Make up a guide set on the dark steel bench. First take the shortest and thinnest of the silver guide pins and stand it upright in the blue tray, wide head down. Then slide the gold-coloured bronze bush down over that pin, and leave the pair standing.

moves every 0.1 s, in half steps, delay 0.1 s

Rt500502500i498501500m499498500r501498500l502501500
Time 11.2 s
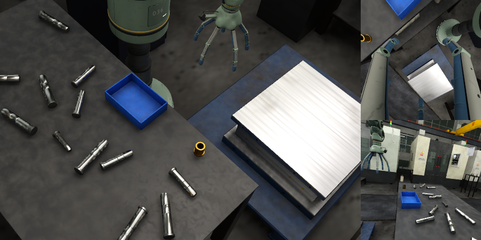C556 R560778515500600500572500570182t500400692i595469692m559581692r441581692l405469692e532685556

Rt500499499i495502501m497496501r503496501l505502501
Rt500503500i483506505m489485505r505492502l517506505
Rt500504501i483506505m489485505r506492502l517506505
Rt500505502i484505504m490486504r505493502l517506504
Rt500505501i490503501m494491501r504494501l518506503
Ri493502500m495494500r504495500l518506502
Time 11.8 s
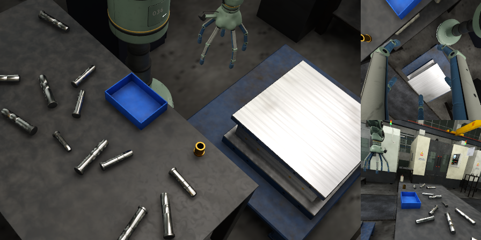C556 R560778515500600500572500570160t500405693i574476697m545563697r449570694l427476697e532685556

Rt500504501i494502500m496495500r503496500l518506502
Rt500506501i494502500m496495500r503496500l518506501
Ri494502500m496495500r503495500l518506500
Rt500504500i495502499m497496499r503495500l517506499
Rt500504500i495502499m497496499r503496499l517506498
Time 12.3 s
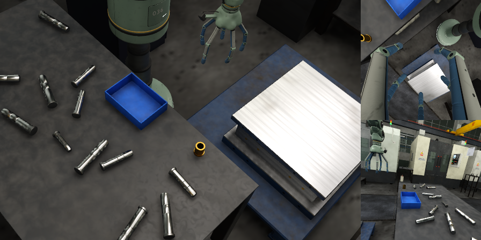C556 R560778515500600500572500570140t500414694i564479697m539553697r455562694l457486699e532685556

Rt500505500i495501499m497496499r503496499l517506497
Rt500506500i495502499m497496499r503496499l516505497
R488502494498512501500t500507500i495502499m497496499r503495499l516505496
R470506483495528504500t500508499i495502498m497496498r503495499l516505495
R453510473494544505500t500508499i495501498m497496498r503495499l516505494
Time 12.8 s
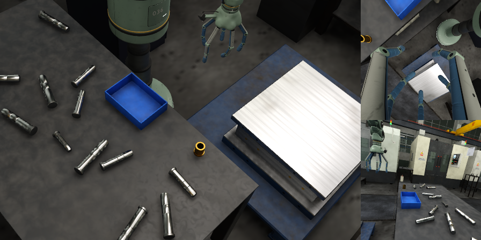C556 R557779513499600498578502563120t500425694i554482695m533546695r461554692l487496693e531685555

R443512467492554506500t500509499i495501498m497496498r503496499l515505494
R437514465490560507500t500509498i495502498m497496498l514504493
R433514463489562506500t500507499i495502498m497496498l510503494
R433514463488564504500i497501499l507502495
R433514463486564505500l505502495
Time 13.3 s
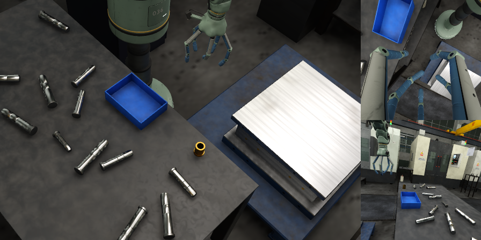C556 R542782504492599493598509518104t500437692i546485691m529540691r463551692l506502684e524686552

R433514463486564505500l504501495
R433514463485564503500l504501496
R432516461481562501500
R433516460481562501500
R434514461480562500500
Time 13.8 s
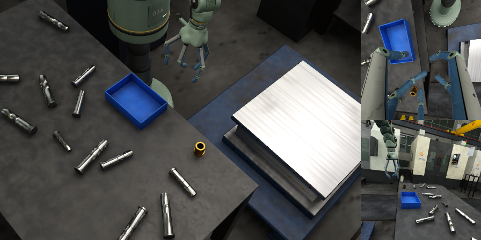C556 R523786493484598486590509458103t500438692i546485691m528539691r463550692l512504678e518688547

R434516461480562500500
R433514463477562499500
R433516463476562498500
R430516462475560496500
R431516464475560496500
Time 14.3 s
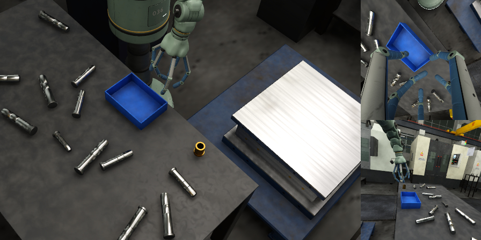C556 R504790482475595480552495415103t500438692i546485691m528539691r463550692l512504678e511692542

R434514461474560495500
R434514461472560493500
R431516464472558493500
R431516464470558493500
R434516461470558493500
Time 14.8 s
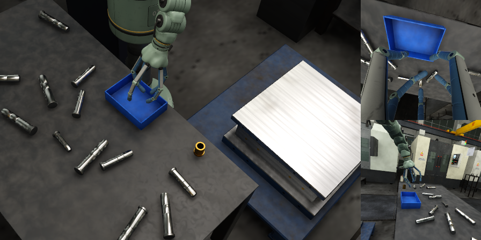C556 R486794471468591473498471404103t500438692i546485691m528539691r463550692l512504678e504698537

R433516460468556491500
R432516461467556489500
R433514463466556491500
R433514460464554489500
R433516460463552487500
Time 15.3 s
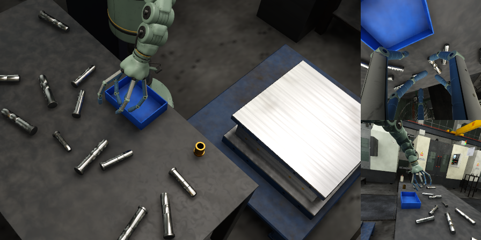C556 R467798460460586468449450430103t500438692i546485691m528539691r463550692l512504678e496706530

R432514461463552487500
R433514463462552486500
R433516460461552487500
R433518460459550485500
R433518460458550484500
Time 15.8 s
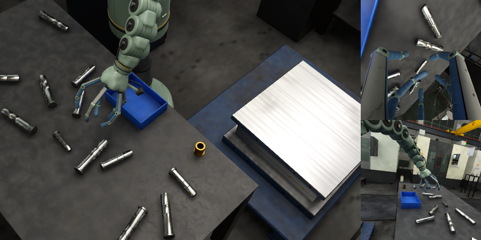C556 R448803449453580462419444483103t500438692i546485691m528539691r463550692l512504678e488716525

R434524461458548484500
R439530461459546485500
R444532464459544485500
R454540472462538486500
R465538476464532489500
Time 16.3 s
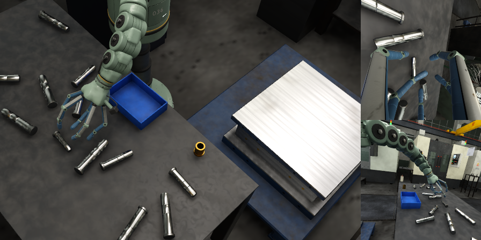C556 R432810439448573457416462538103t500438692i546485691m528539691r463550692l512504678e481732520

R477540482475522493500
R484534485486512498500
R492526489
R496512495
hold
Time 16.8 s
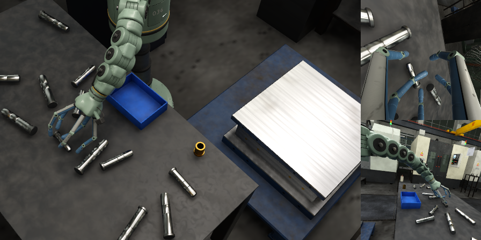C556 R426819435445570454421473555103t500438692i546485691m528539691r463550692l512504678e481743518

hold
R500500500
hold
R498500501
R494502502
R492504503
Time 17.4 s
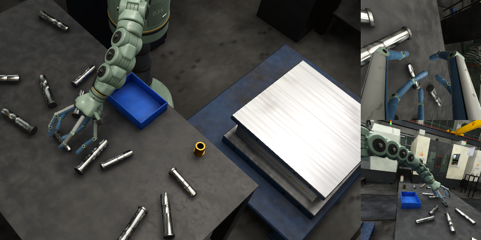C556 R426818435445569454421473554103t500438692i546485691m528539691r463550692l512504678e481743518

R491506504500502500500
R491506504
R492506503
R492504503500502500500
R492504503
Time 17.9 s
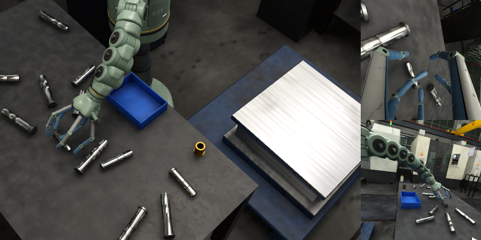C556 R424820436444569454421473555103t500438692i546485691m528539691r463550692l512504678e480744518

R491506504
R491506504
R492506503500502500500
R492506503
R491506504
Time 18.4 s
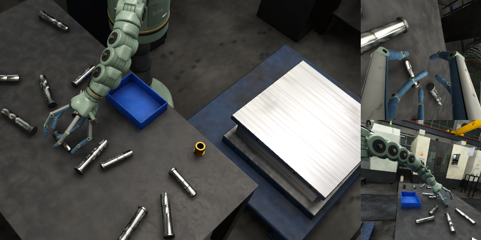C556 R422821437443569455422473556103t500438692i546485691m528539691r463550692l512504678e479745518

R495506504
R498510501
R500512500
R500510500
R500508500
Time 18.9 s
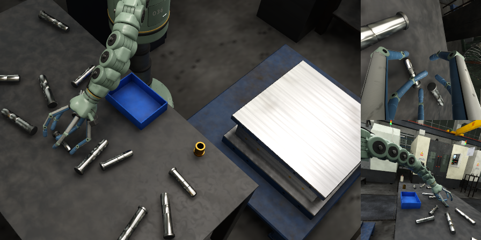C556 R421824437443569455422473556103t500438692i546485691m528539691r463550692l512504678e478747518

R500510497
R499510498
R499510498
R500510500
R500500500t500499500
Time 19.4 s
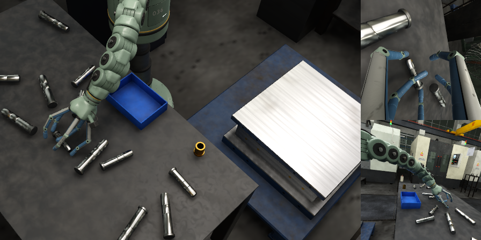C556 R421826437443569455422473556102t500439692i546485691m528539691r463550692l512504678e478750518

Rt500497500
Rt500496500
Rt500495500
Rt500495500
Rt500495500
Rt500498500r505493500
Rt500501500r508488500
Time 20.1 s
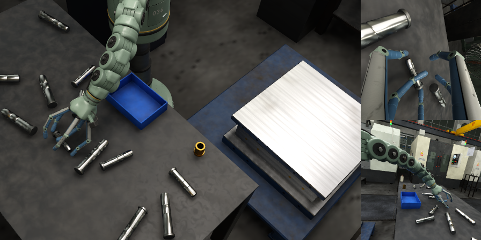C556 R421826437444569455422473556103t500435692i546485691m528539691r465549692l512504678e478749518

Rt500518500r506491501
Rt500519500r505493502
Rr504494502
Rr505493502
Rr506491501
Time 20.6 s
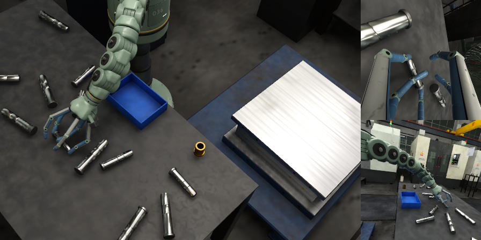C556 R421826437443569455422473556089t500448692i546485691m528539691r469542694l512504678e479750518

hold
Rt500507499
hold
hold
R500500500
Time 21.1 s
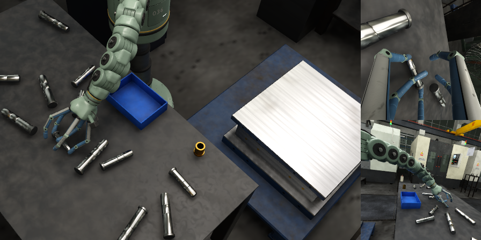C556 R421826437443569455422472556089t500448692i546485691m528539691r470542695l512504678e479750518

hold
hold
hold
hold
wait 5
R504488505
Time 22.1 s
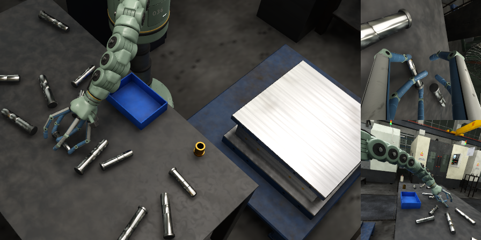C556 R421826437443569455422472556089t500448692i546485691m528539691r470542695l512504678e479749518

R508478511500498500500
R513476515502484499500
R520488520505468496500
R523492525507456492500
R530498527510450490500
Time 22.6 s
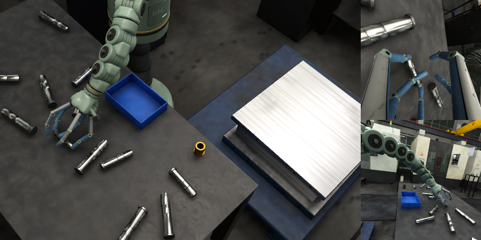C556 R424822440452570448414473543089t500448692i546485691m528539691r469542695l512504678e475736524

R525496521511456492500
R516496515512466493500
R513500518512470493500
R508500521511472494500
R510498520511472494500
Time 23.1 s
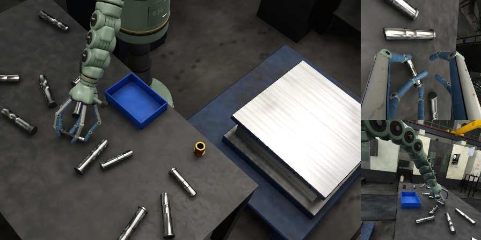C556 R432822445476578442403475507089t500449692i546485691m528539691r469542695l512504678e461726528

R516498515512468496500
R519498513514466495500
R521500515514464495500
R525500514518458497500
R532500516523448501500
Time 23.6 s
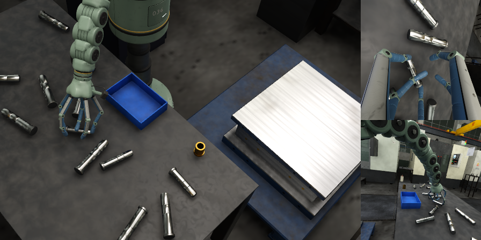C556 R437823449493584447405479478089t500449692i546485691m528539691r469542695l512504678e454724530

R536498518524444502500
R534500519521448505500
R530504520518456504500
R526510518514466505500
R521516515508480504500
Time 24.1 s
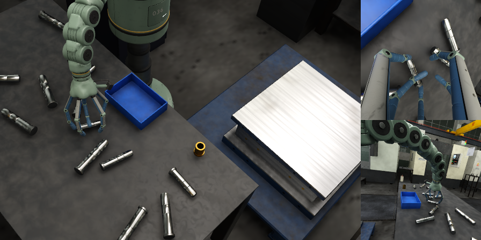C556 R447824455511593465425484435089t500449692i546485691m528539691r469542695l512504678e454727526

R509516506503492500500
R504516502
hold
hold
hold
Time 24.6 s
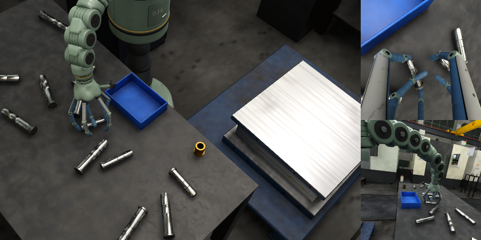C556 R449827456512594468430485430089t500449691i546485691m528539691r469542695l512504678e454728526

Rt500487500r495507500
Rt500481499r492511500
Rt500481499r490513499
R499500498t500499500r498503498
Rt500509501
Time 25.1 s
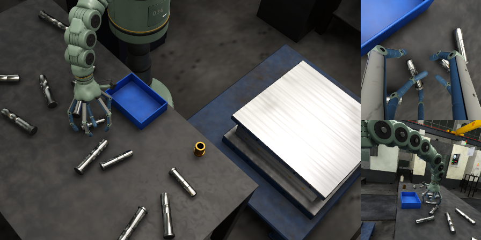C556 R449827456512594468430485430110t500431691i546485691m528539691r461554695l512504678e454729525

Rt500511501r503496499
Rt500506500r503496498
hold
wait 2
R500492500
R500480500
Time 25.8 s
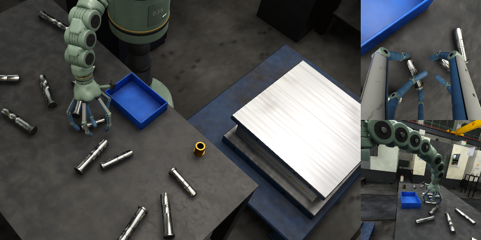C556 R449827456512594468430485430098t500442691i546485691m528539691r466547692l512504678e454728526

R500472500
R500470500
R500482500
R500494500
hold
